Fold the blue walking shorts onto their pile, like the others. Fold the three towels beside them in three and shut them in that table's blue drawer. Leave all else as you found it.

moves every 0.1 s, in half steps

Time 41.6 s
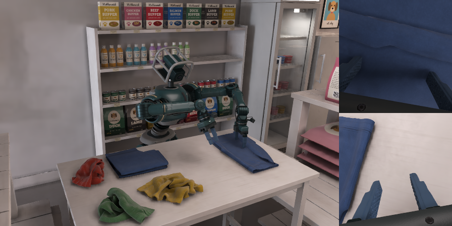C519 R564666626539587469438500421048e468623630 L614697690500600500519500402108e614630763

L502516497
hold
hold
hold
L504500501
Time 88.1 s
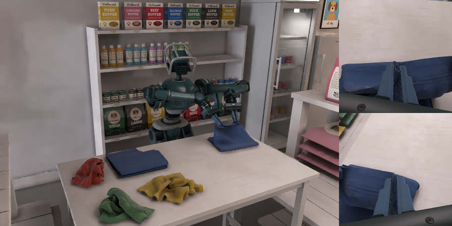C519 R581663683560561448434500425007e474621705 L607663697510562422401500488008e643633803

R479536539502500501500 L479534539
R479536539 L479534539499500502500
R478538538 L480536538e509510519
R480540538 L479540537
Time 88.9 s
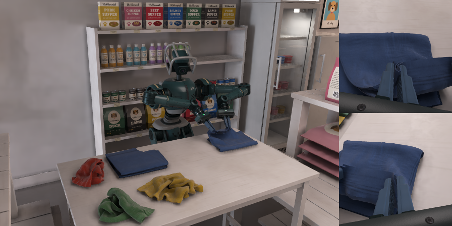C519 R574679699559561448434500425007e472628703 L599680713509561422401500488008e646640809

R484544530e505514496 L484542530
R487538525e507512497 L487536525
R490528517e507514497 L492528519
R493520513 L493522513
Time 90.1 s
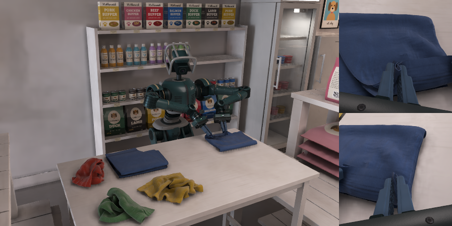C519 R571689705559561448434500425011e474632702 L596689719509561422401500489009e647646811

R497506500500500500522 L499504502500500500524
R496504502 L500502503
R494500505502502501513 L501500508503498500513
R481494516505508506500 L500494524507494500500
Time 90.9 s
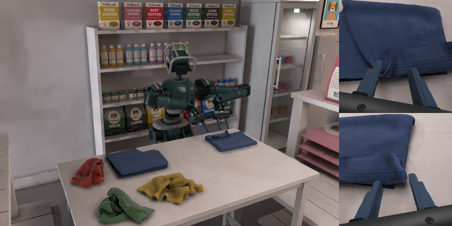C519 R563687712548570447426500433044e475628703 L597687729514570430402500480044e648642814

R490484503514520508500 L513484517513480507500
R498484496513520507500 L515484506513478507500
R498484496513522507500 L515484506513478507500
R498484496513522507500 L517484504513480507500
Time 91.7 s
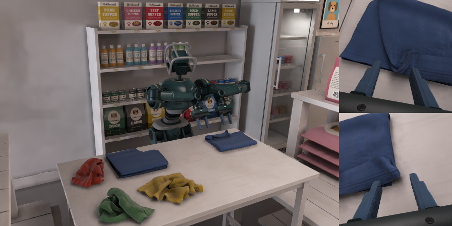C519 R561680711525583451409503459047e481623705 L602680733525583450413497452047e646634810

R500486497513520507500 L513486502513480507500
R501486496513520507500 L513488502513478507500
R499486494513520507500 L513488502513478507500
R499488494513522507500 L513488502513480507500
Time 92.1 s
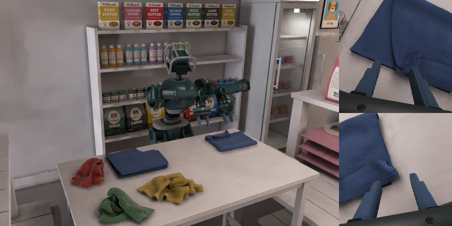C519 R561677711514589456404502473047e484621706 L605677733527588462421498438047e644632807

R501488496512522504500 L512488501513480507500
R501490496511522505500 L512490501511478508500
R501492496513520507503 L513492499511478508500
R502492497513520507500 L513492499513480507500
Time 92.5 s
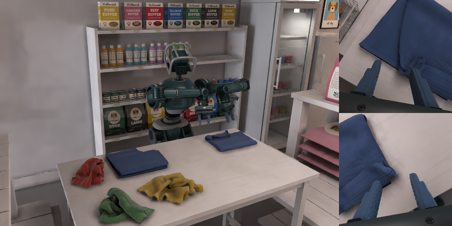C519 R561675710504593463401500489049e487621706 L608675734527593474432500427047e642630804

R502494497513520507500 L510494500513480507503
R502496494513520507500 L510496500513478507500
R502498494513522507500 L510498500511478508500
R502498497510522503500 L510498500510478507500
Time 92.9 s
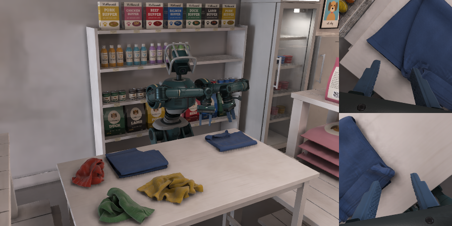C519 R561674709495596472400496504050e490621707 L610674733525596487443504418050e641629800

R502500497509522501500 L510500500505478506500
R503500495507524500500 L508500499504476505500
R503500495507524500500 L510500497504476505500
R503500495506524499500 L511500498503476507500
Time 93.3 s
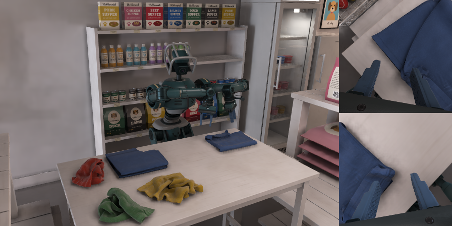C519 R562674708491597479402495520050e492622707 L612674733522597495458505409050e640629798

R503500495507524497500 L511502498503476507500
R505500493507524497500 L510502497503476507500
R505500493506524499500 L508500496504476505500
R506502495506524499500 L511500495502476504500
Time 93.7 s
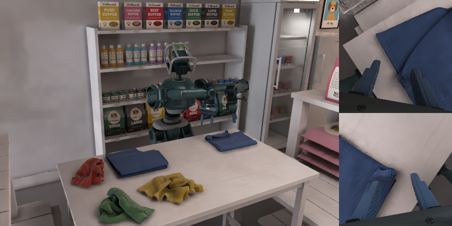C519 R563674707489598486407495537050e494623707 L614674732518598501474506403050e639630797

R506502495508524499500 L511500495501476506500
R506500495508524499500 L511502495503476507500
R507500493506526499500e508498503 L511502495503476507500
R507502493506524499500e509498504 L512502494503476507500
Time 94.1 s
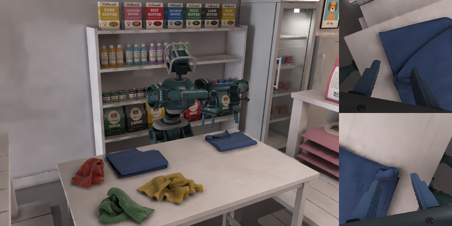C519 R564674706488599493415493553050e495624707 L616674731513599506492507401050e639631796

R507502493506524499500 L510502493503476507500e495494494
R507502493507524497500 L510502493504476505500e495496494
R509502491507524497500 L510500493502476504500
R510502493507524500500 L510504493501476506500
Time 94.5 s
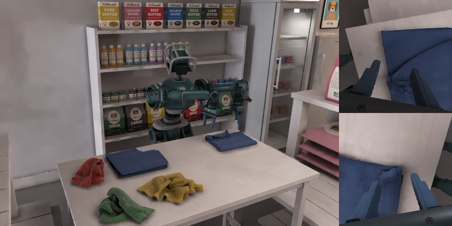C519 R565675704489599500426492566050e497625708 L618675730507599510509509401050e638630795

R512502494507524500500 L510504493503476507500
R509504494506524499500 L509504491503476507500
R509504491507524497500 L509504491504476505500
R510504493507524497500 L509504491502474504500
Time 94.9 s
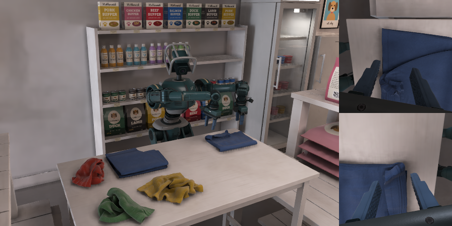C519 R568675703490599507438488578050e499626708 L620675728501599513526512404050e637632793

R512504494506524499500 L509504491501476506500
R512504494506522499500 L509504491501478506500
R509504494506520499500 L507504493502482504500
R506504495504514498500 L505504493502486504500
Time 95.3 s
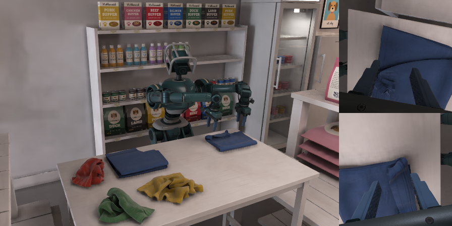C519 R570676701492599513452485586050e500628708 L622676726495599514540515410050e636633792

R505502496503510500500 L503502495500490503500
hold
L500500500500498500500
hold
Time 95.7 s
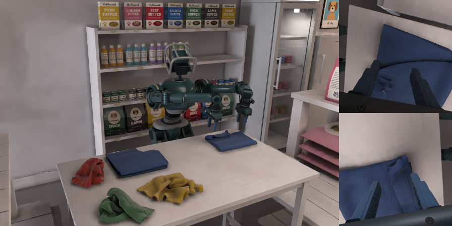C519 R570676701493599514456484588050e501628708 L622676725493599514544516412050e636633791

hold
B505500500
B517500500
L502502497 B532501500
B546501500
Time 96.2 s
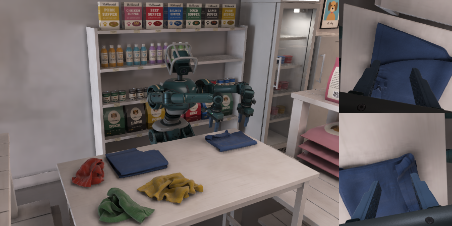C519 R573676696493599514456485588050e504628703 L625676720493599514544515412050e639633786

L502504497 B553501500
B552501500
B544501500
B530500500
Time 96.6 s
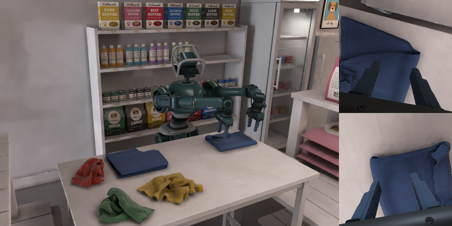C519 R585677677493599514456484588050e515628684 L636677701493599514544516412050e650633768

B513500500
hold
hold
hold
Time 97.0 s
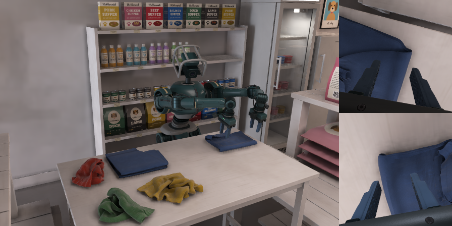C519 R586676674493599514456484588050e516628682 L638676699493599514544515412050e652633765

hold
hold
hold
R500506497 L498506499
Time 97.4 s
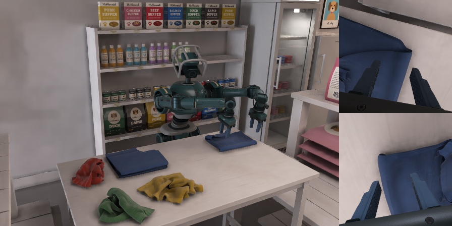C519 R586676674493599514456484588050e516628682 L638676699493599514544515412050e652633765

R501514496 L498514496
R500522493 L497522493
R499528492 L497528490
R499534492 L497534490
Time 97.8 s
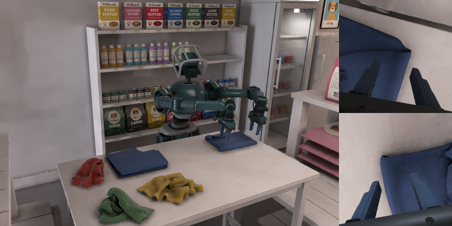C519 R586681673493599514456484588050e516630681 L637681697493599514544516412050e651635764

R499538492500500500503 L496536492
R499538494 L497538493
R498538496 L498538496
R498538499 L498538499
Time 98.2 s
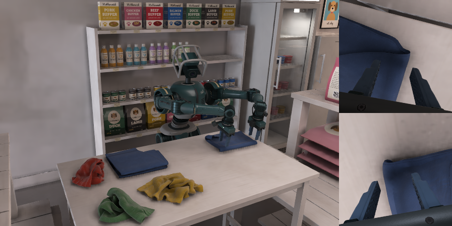C519 R585689671493599514456484588053e516634680 L636689696493599514544516412050e651639763

R498536499 L498538499
R498536499 L500536500
R500532500 L500532500
R500526500 L500524500
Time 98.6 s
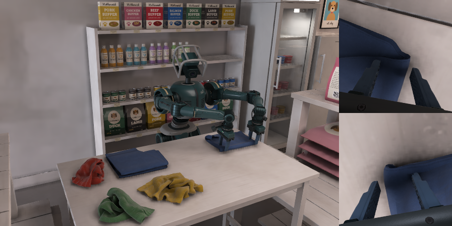C519 R585696671493599514456484588053e516638679 L636696696493599514545516412050e651642763

R500518500 L500518500
L500510500
R500502500
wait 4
R499502502 L500502500
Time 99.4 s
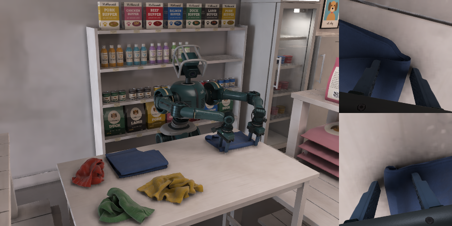C519 R585698671493599514456484588053e516639679 L636698696493599514545516412050e651643763

R499504502 L499504502
R498506503
R498504503 L499504502
hold
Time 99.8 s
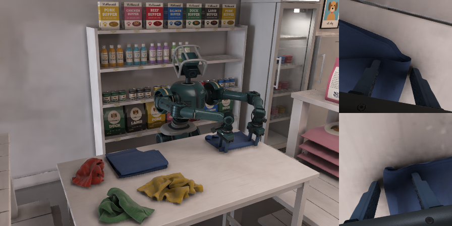C519 R585699672493599514456484588053e515639679 L636699696493599514545516412050e652644763

hold
hold
R499502502500500500493 L500502500500502500496
R499502502500500500488 L499502502500502500491
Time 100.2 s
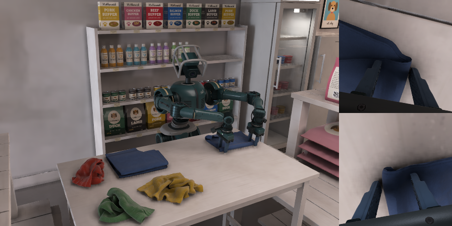C519 R585699672493599514456484588045e515640679 L636699696493599514544516412043e652644763

R499502502 L499502502500500500500
R499502502500500500495 L500502503500498500494
R499502502
R499502502500500500494 L499502502500500500495
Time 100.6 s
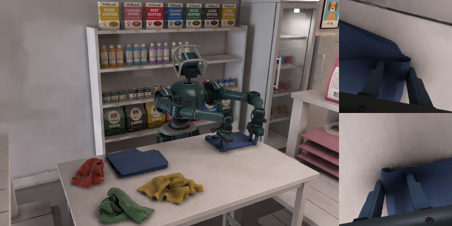C519 R585699673493599514456484588033e515640679 L636699697493599514545516412032e652644763

R499502502 L499502502
R499502502500500500494 L498502503500500500494
R499502504
R499502504500500500494 L500504503500500500493
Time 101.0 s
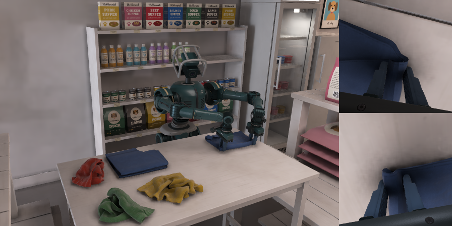C519 R584699673493599514456484588022e514640679 L636699697493599514544516412023e652644763

L500504503
R499504502500500500493 L499504504500500500493
hold
R499502502 L499506504
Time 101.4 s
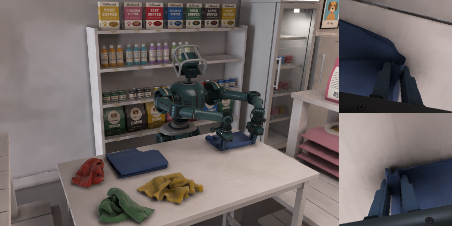C519 R584699674493599514456484588017e514639679 L635699698493599513544515412017e653644764

hold
R499504502500500500491 L500506503501500498492
R499504502500500500491 L500506503501500498492
R500504500499500502494 L500508503503500500494
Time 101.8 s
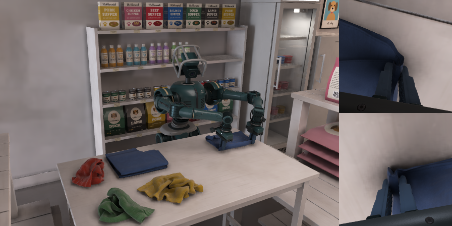C519 R584699674494599514456484588012e514639679 L635698698493599513544515412012e653643764

R500504500499500502494 L502508501502500501494
R500504500500500500494 L503510502502500501495
L503510502501500498495
L503512502501500498500
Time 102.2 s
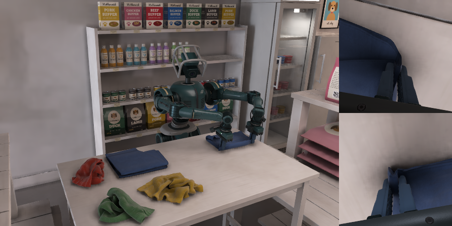C519 R584699674494599514456485588011e513639679 L635698698493599513544515412009e653643764

hold
hold
hold
R499496502 L503504502
R499488504497500500500 L502494504500500497500
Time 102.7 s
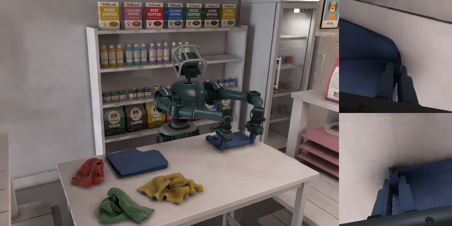C519 R584698674494599514456485588011e513639679 L635698698493599514544515411008e653643764

R498476506 L500480507
R497464508496500499500 L496466509497498498500
R495452511497500498500 L495454511494500498500
R493448513495500497500 L493448513494500498500
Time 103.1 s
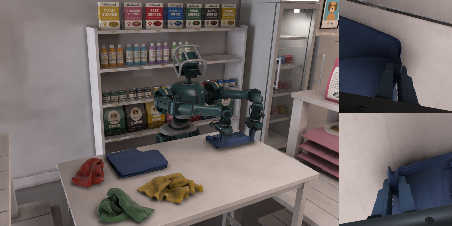C519 R583690676495599511456488589011e512635679 L634690700495599510544511411008e654640767

R492446514495500497500 L492446514497500498500
R491446516494500498500 L490446517497500498500
R490448517496500499500 L490448517497500498500
R492448519497500498500 L490448517497500498500
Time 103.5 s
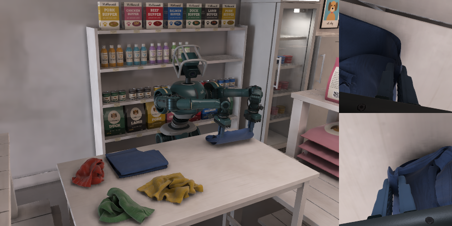C519 R581679680496600507456492589011e508629679 L632679704496600507544508411008e656635771

R490448520497500498500e487466505 L489448519497500498500
R488450521497500498500e488466506 L489448522496498499500
R488450523497500498500 L489448522496498499500
R488450523497500498500 L487450522497500498500e502472518
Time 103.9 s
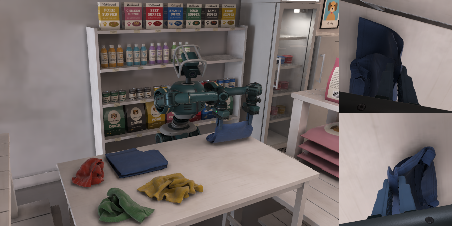C519 R579669684498600504455495589011e505622680 L630668708497600504545505411008e657631774

R487450522496500499500 L487450522497500498500e500468520
R487450525496500499500 L488450523497500498500e499466522
R488450523497500498500 L488452523497500498500e498464523
R487450525497500498500 L487452525497500498500e498466523
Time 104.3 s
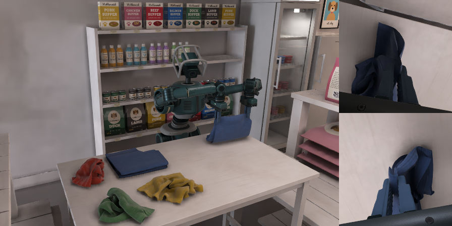C519 R577658689500600501455498590011e503617682 L627658714499600501545501411008e657624779

R485452524496500499500 L486450527494500498500e498470523
R486452527494500498500 L486450527494500498500e497468528
R485454528495500497500 L486452527494500498500e495464528
R484456530495500497500 L485454528495500497500e495468528
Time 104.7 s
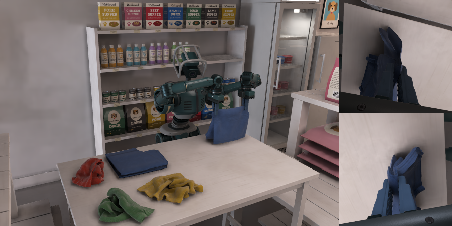C519 R574648695502600497456503590011e500611684 L624648719501600497545497411008e656617784

R484454530492500497500 L484454530493500495500
R485454531492500497500 L484456533493500495500
R485454531494500498500 L484454533494500498500e495472528
R484456530495500497500 L484454530494500498500e490464532
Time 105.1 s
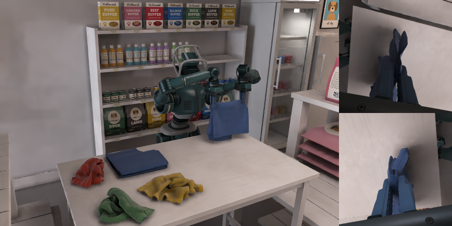C519 R570639702503600493456508589011e498605687 L621639726504600492544492411008e655612790

R484454530493498495500 L485452528492500497500e489468529
R486454527492500497500 L486452527493500495500e489476522
R488452523492500497500e487462528 L488450523493500495500e487472522
R492450519492500497500e483456534 L490450517492500497500e483468524
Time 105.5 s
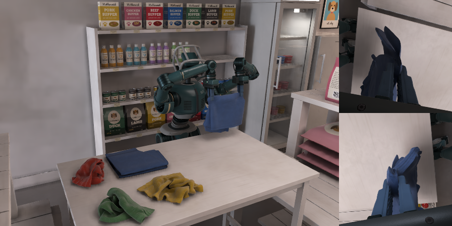C519 R568629707506599487455514588011e496599691 L619629732506599487544486411008e653605795

R492452514493500495500e485462531 L492452514491500496500e484470523
R495458511493500495500 L495458511491500496500e483474520
R495468507492500497500 L497468508e484478518
R498478503494500498500e493482517 L498478503497500498500e488482513
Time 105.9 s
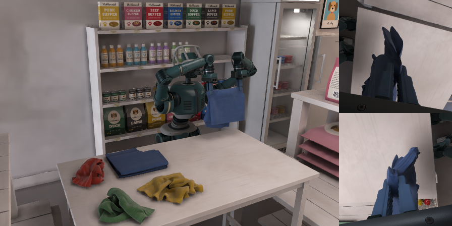C519 R566621709509598482456520587011e494593697 L617621734508598482544480412008e650600800

R499488502 L499488502
hold
hold
hold
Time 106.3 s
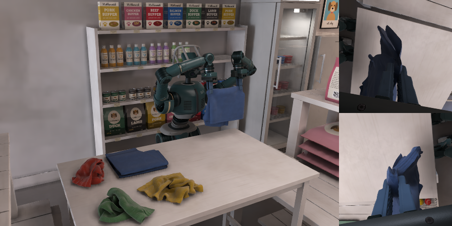C519 R567620709509598481456521587011e493591698 L617620734509598482543480412008e649598801

hold
hold
B499498500
B499495500
